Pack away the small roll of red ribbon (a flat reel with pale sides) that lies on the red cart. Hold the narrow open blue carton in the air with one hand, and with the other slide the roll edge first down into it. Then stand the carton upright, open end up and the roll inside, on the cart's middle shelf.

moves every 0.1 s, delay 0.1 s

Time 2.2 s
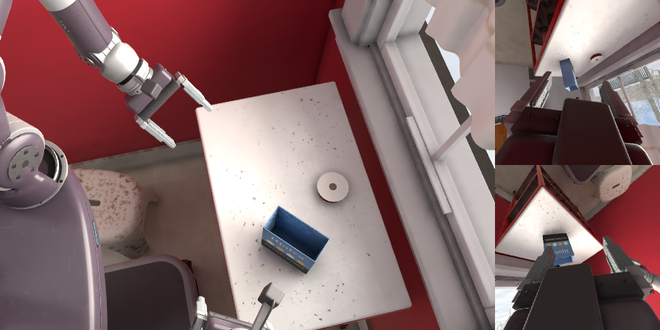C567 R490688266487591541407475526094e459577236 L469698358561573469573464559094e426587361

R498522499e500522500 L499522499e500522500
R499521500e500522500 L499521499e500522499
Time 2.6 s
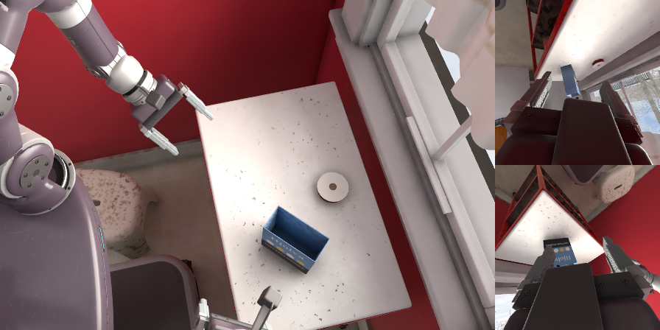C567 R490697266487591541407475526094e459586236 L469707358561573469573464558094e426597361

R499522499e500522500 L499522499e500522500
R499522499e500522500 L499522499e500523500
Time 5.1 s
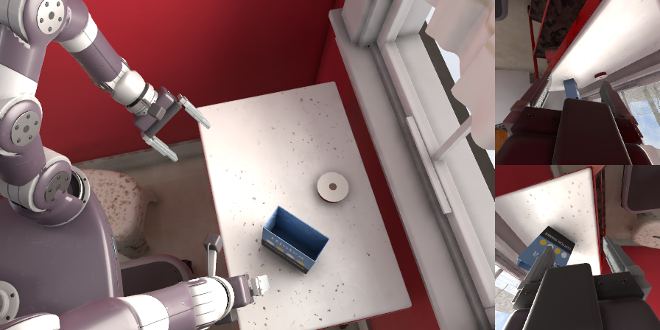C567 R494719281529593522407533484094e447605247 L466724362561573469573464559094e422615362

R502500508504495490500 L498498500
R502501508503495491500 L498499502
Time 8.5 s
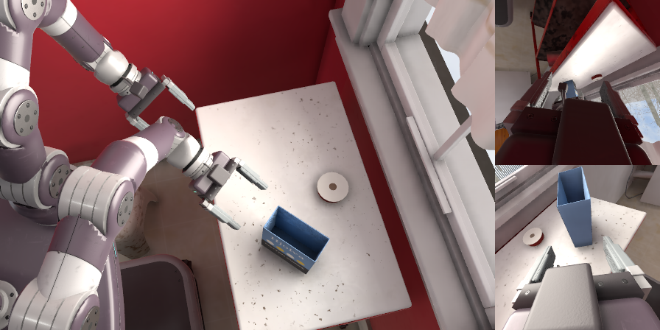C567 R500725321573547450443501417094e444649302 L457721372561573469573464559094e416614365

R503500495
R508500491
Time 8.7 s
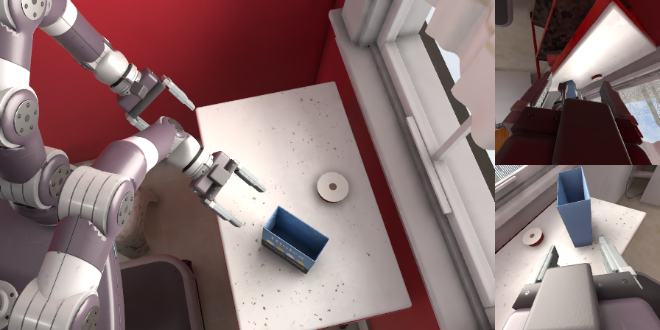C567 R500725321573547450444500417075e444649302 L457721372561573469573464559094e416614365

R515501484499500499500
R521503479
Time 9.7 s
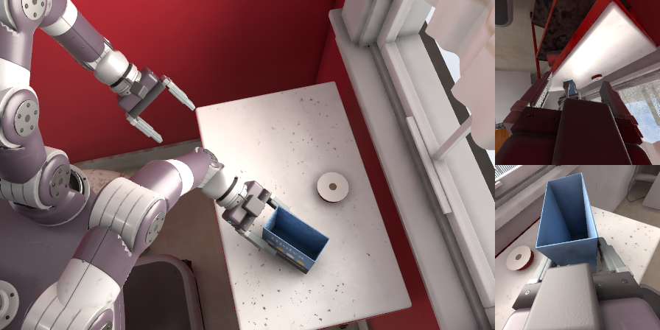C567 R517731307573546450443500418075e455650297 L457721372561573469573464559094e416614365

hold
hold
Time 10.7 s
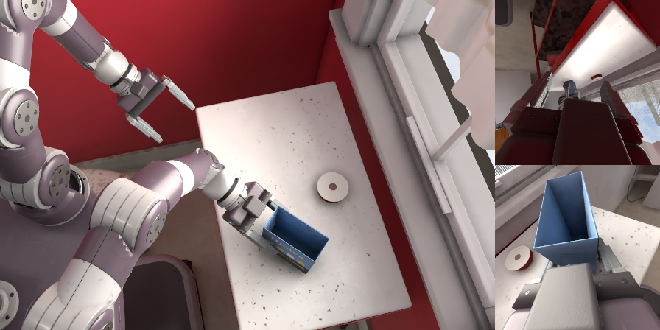C567 R517731307573546450444500417068e455650297 L457721372561573469573464559094e416614365

R499499499500500500496
hold
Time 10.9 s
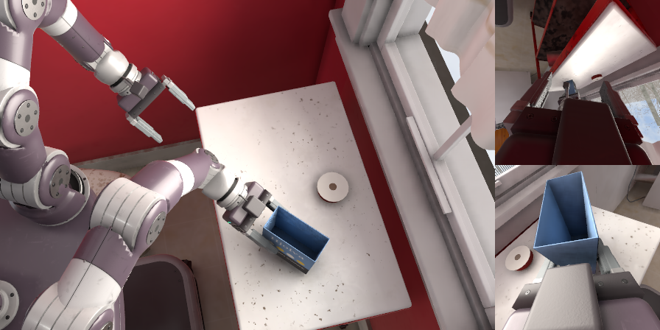C567 R517731307573546450444500417064e455650297 L457721372561573469573464559094e416614365

R500499499500500500496
hold
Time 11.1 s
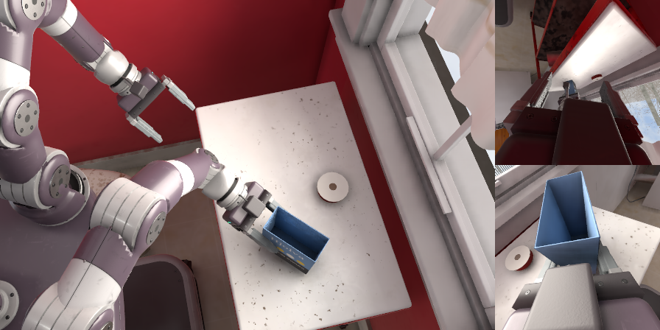C567 R517731307573546450444500417060e455650297 L457721372561573469573464559094e416614365

hold
R499499499501500500496
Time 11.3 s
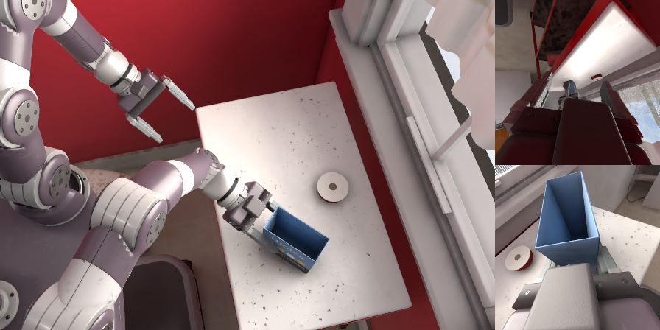C567 R517731307573546450444499417059e455650297 L457721372561573469573464559094e416614365

hold
R499499499500500500505
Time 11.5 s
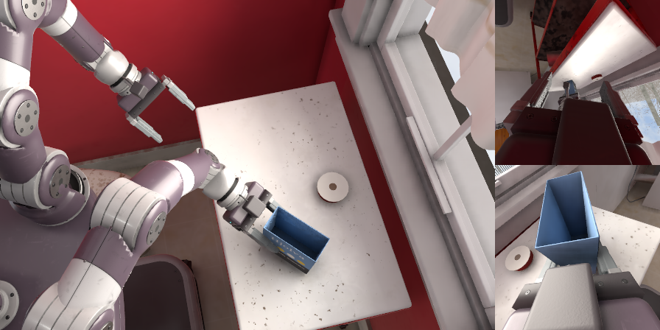C567 R517731307573547450444500417059e455650297 L457721372561573469573464559094e416614365

hold
hold
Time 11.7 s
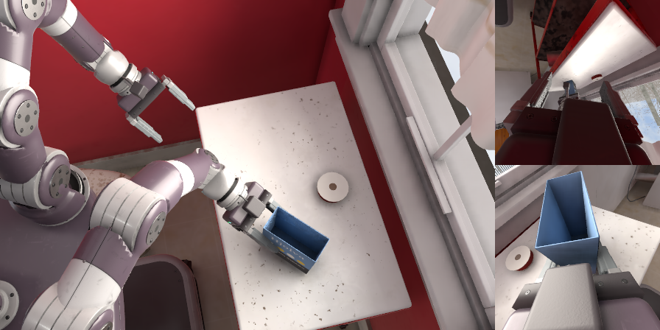C567 R517731307573547450444500417058e455650297 L457721372561573469573464559094e416614365

R499496499 L500499498501502501500
R497491500 L501499497501504502500
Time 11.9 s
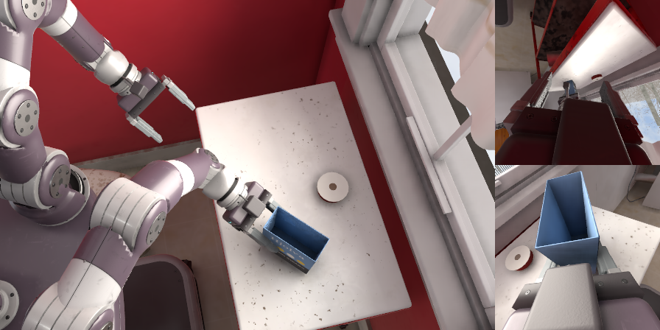C567 R517731307573547450444500417058e455650297 L457721372561573469573464558094e416614365

R496485500499498500500 L503499495501508505500
R496482500498496499500 L505500494501512507500
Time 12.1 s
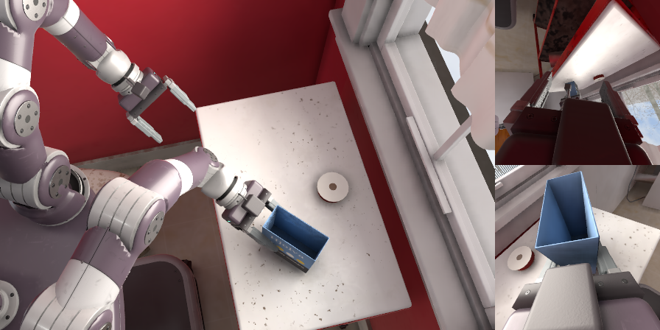C567 R517729307573547450444500417058e455649297 L458721371558575468576465555094e416613365

R497481497496493499500 L507500492502517510500
R498482495493489499500 L507501491503520512500
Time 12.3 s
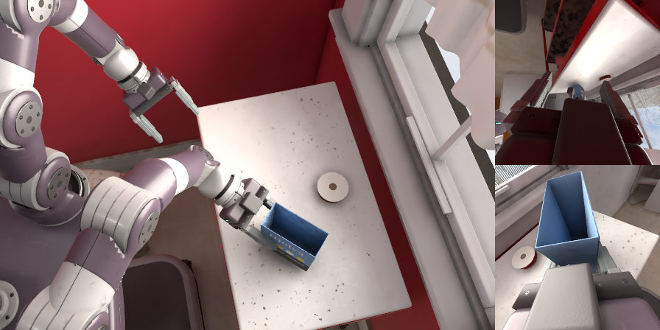C567 R516725307575545452447498415058e454646296 L459721370550578463583470547094e419613364

R501487492490484498500 L508501491504522513500
R503492489487480497500 L509501490505523513500
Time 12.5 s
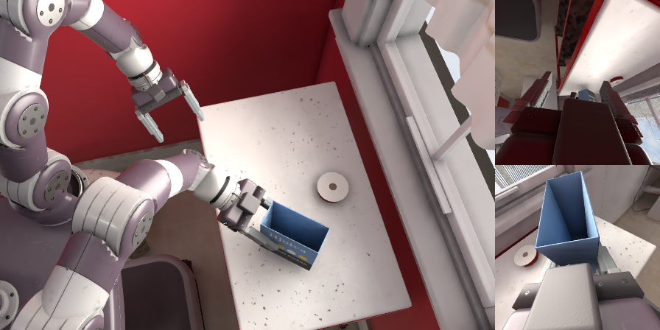C567 R516722306580543457455494411058e452642295 L460722369536583458591477533094e423612363

R504496487486478497500 L509501491507523511500
R504498487486478497500 L509501492509523510500
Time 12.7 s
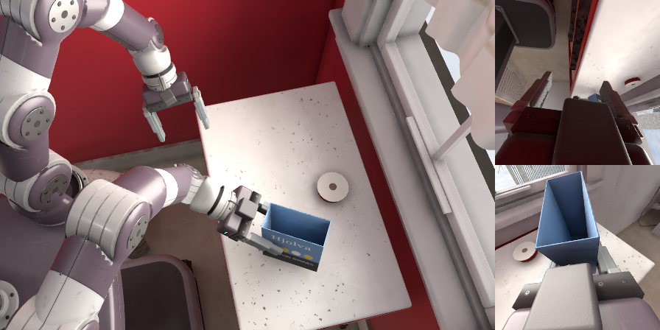C567 R517721304587537466470485406058e452640293 L462722367521588457598485516094e429613361

R504498486487478497500 L510501493511522508500
R504498486486477497500 L512501494512523507500
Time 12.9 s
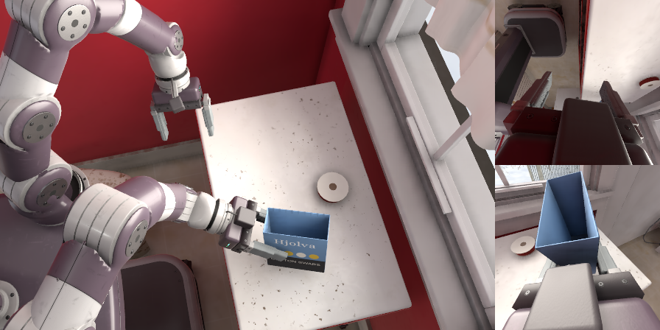C567 R518721302592533477485476404058e452638291 L464722366507592461600492499094e433613359

R503499487486477497500e511495490 L513501494513522504500e511502491
R503499488486477497500 L515501493513522502500
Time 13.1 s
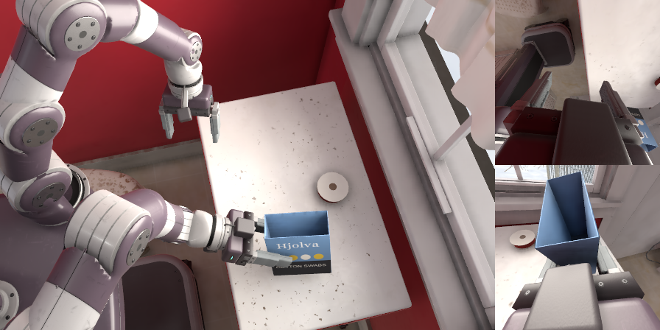C567 R519720299595530490501466406058e453637288 L467723365497595469598497482094e437612355

R503499488486477497500 L517501493514522499500
R503499488486477497500 L520501492514522497500
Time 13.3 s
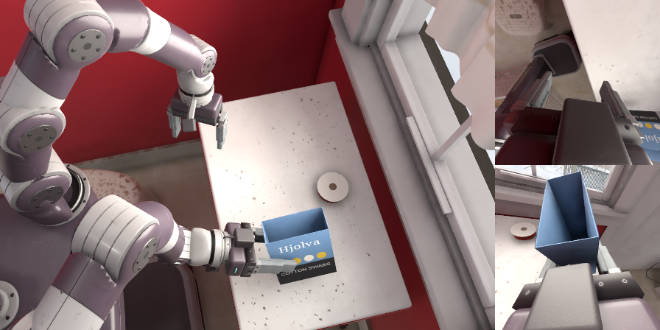C567 R519721297596528503515457411058e456636286 L471723364492597479594500466094e440612351

R502500488486477497500 L523501492513522493500
R502500488486477498500 L525501491511522490500
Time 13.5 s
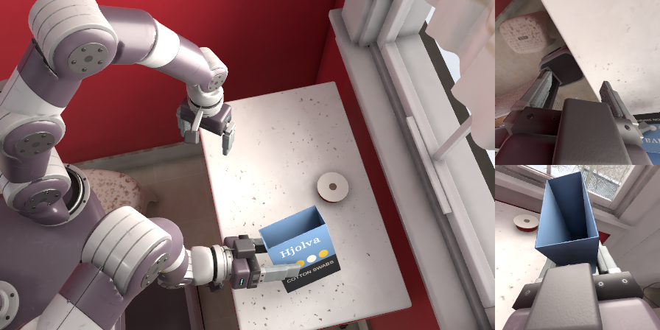C567 R520721294595528516529448420058e460636282 L475724362492599490587502452094e442612347

R501500488487477498500 L527501490510521488500
R501500488488478497500 L530501489509521486500
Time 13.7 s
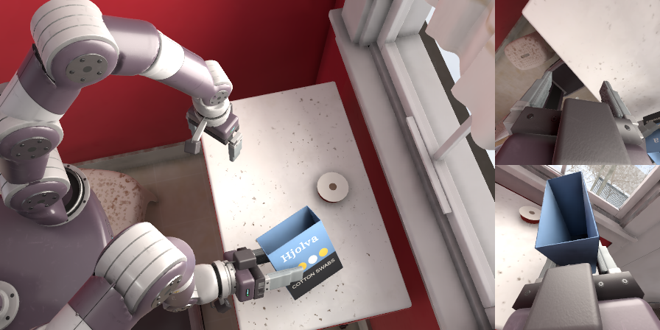C567 R520721292591529529541440431058e465635277 L481724361499600498578500438094e443612343

R500501490489481498500 L531501488509521485500
R500500492491484498500 L532501488509521485500
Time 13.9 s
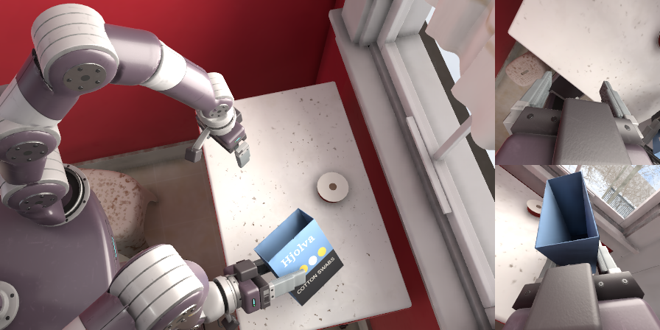C567 R520721290587530540549434443058e470635270 L488725358509600504568497427094e444611340

R500499494494489499500 L533500488509520484500
R500500496496494499500 L533499488509519484500
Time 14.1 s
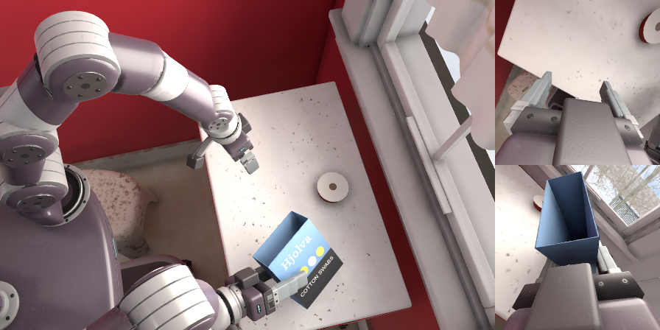C567 R520722288582532547554431453058e474634264 L495725356520598508555495417094e445612338

R499499499498497499500 L531499489509518485500
R499499500 L528499489508516487500
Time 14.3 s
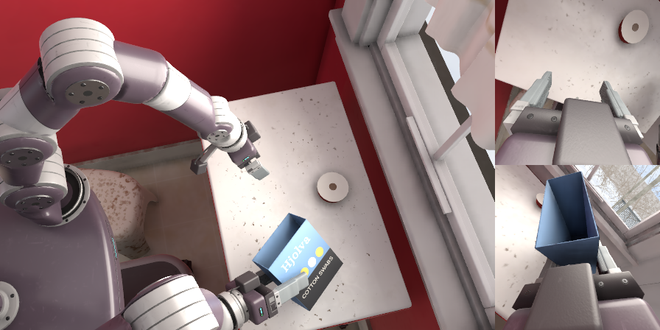C567 R520722288581533549555429456058e475633261 L502725353532594511543495410094e446613336

L528499488508515487500
L531499486509516485500
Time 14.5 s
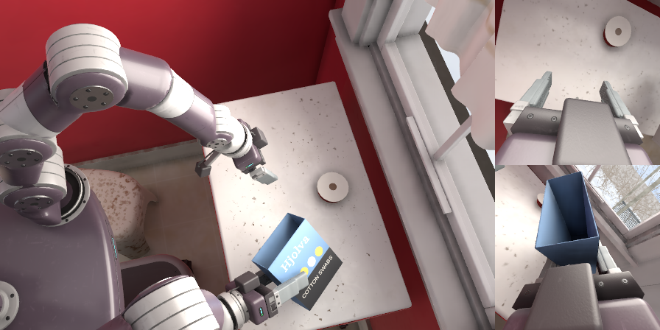C567 R520722288581533549556429457058e475633260 L508725351542590511531497405094e447614335

L533499485509516483500
L533499484506517483500
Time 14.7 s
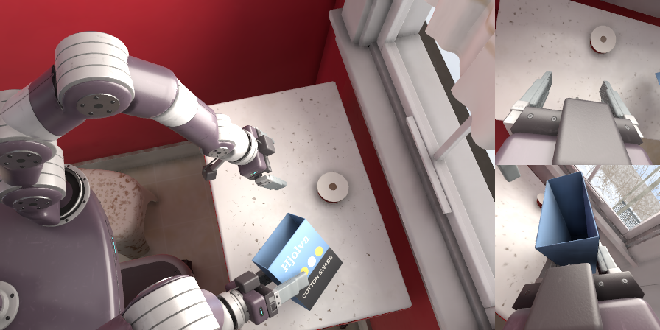C567 R520722288581533549556429456058e475634260 L515725348553584511520501402094e449616334

L532499485503516483500
L527499487500513485500
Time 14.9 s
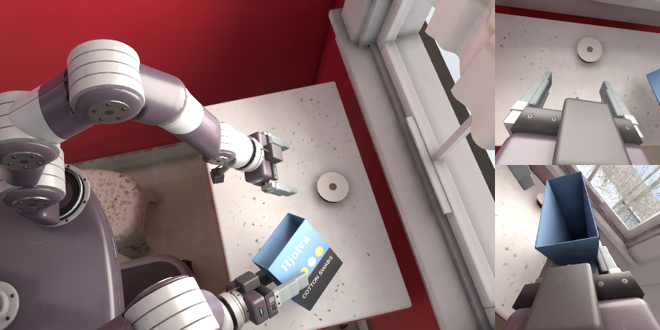C567 R520722288581533549556429456058e475633260 L522725345563577507508503400094e452619333

L521499490498510488500
L513499493497507493500
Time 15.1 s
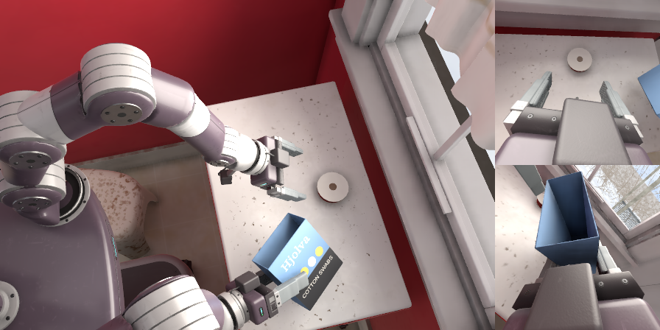C567 R520722288581533549556429456058e475633260 L527725342571571501499502400094e455622334

L507499497498504496500
L502499499499502498500
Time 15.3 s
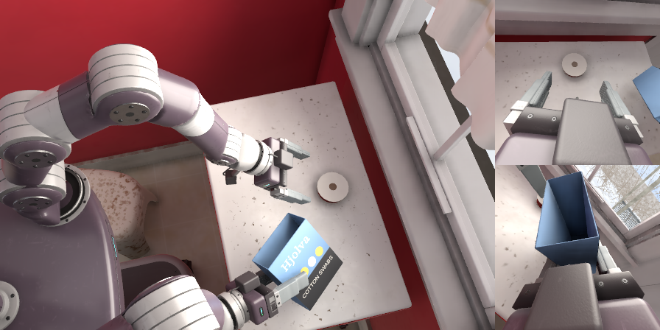C567 R520722288581533549556429456058e475633261 L530726340573568496494500400094e457624335

hold
L499499500
